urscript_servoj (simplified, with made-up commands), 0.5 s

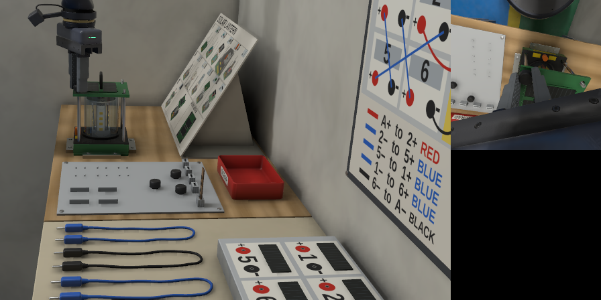R joints 4 22 111 0 48 148, 393 -23 953, 0 0 -100, -47 88 0, 21. Torso joints 520. Base. Camera 425 -1413 1283, 19 93 -31, 98 -18 7
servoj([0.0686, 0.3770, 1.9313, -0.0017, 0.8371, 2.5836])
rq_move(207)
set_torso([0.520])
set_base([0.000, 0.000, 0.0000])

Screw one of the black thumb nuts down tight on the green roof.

servoj([0.0694, 0.3735, 1.9363, 0.0002, 0.8284, 2.2818])
rq_move(172)
set_base([0.000, 0.000, -0.0001])
